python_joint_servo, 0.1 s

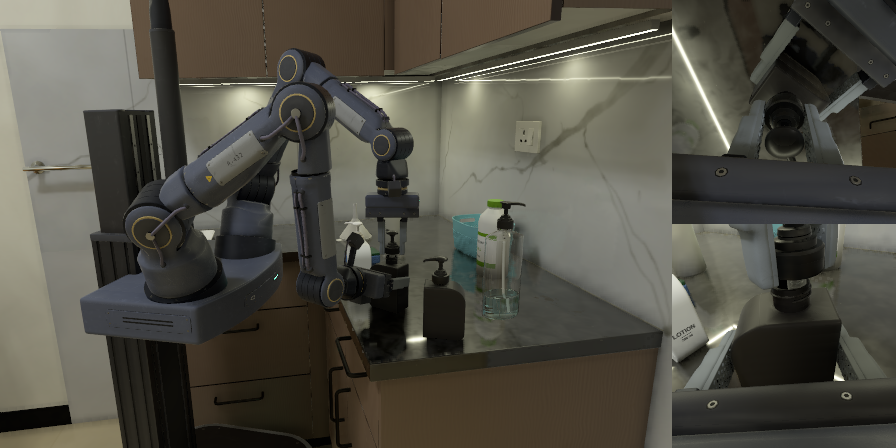R joints -14 60 -20 120 121 74 0, 461 16 68, 46 86 -21, 88 -47 0, 77. L joints -40 44 -19 89 -6 58 123, 471 12 138, 0 0 -100, -100 -7 0, 32. Torso joints 495. Base. Camera 576 -926 411, -23 95 -22, 97 23 -3
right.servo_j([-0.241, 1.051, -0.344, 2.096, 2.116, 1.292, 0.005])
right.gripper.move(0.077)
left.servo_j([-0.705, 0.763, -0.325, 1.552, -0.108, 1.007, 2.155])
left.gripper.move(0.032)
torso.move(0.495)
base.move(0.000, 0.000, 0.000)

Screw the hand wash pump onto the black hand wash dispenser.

right.servo_j([-0.241, 1.054, -0.343, 2.094, 2.116, 1.291, 0.006])
right.gripper.move(0.071)
left.servo_j([-0.705, 0.766, -0.325, 1.555, -0.108, 1.001, 2.155])
left.gripper.move(0.000)
